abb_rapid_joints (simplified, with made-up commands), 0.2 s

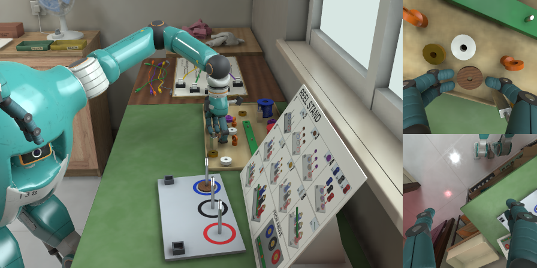R joints 163 85 -83 111 132 -111 -23, 379 -223 280, 0 0 -100, 0 100 0, 126, tips 0 -75 146, 12 74 147, -12 74 147. L joints 139 118 -112 115 -81 81 -17, 409 463 6, 0 0 -100, 78 -63 0, 50, tips 0 34 131, 12 -33 132, -12 -33 132. Torso joints 293. Base. Camera 1009 -551 628, -49 74 -46, 84 54 -2
T_ROB_R: MoveAbsJ [162.7,85.4,-83.1,111.3,131.6,-110.6,-22.6], v10, fine, tool0;
T_ROB_R: g_MoveTo 126.1;
T_ROB_R: Set_thumb [0.0,-74.9,145.6];
T_ROB_R: Set_index [11.5,73.6,146.7];
T_ROB_R: Set_middle [-11.5,73.6,146.7];
T_ROB_L: MoveAbsJ [139.0,118.3,-111.7,115.0,-81.5,81.0,-16.7], v10, fine, tool0;
T_ROB_L: g_MoveTo 50.1;
T_ROB_L: Set_thumb [0.0,34.1,131.4];
T_ROB_L: Set_index [11.5,-33.2,132.5];
T_ROB_L: Set_middle [-11.5,-32.9,132.4];
Set_torso [293.4];
Set_base [0.0,0.0,0.0];

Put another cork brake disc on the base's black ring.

T_ROB_L: MoveAbsJ [138.9,118.3,-111.7,115.0,-81.5,80.8,-16.7], v10, fine, tool0;
T_ROB_L: g_MoveTo 38.2;
T_ROB_L: Set_thumb [0.0,29.1,129.4];
T_ROB_L: Set_index [11.5,-23.2,130.5];
T_ROB_L: Set_middle [-11.5,-27.9,130.4];
Set_base [-0.1,0.0,0.0];
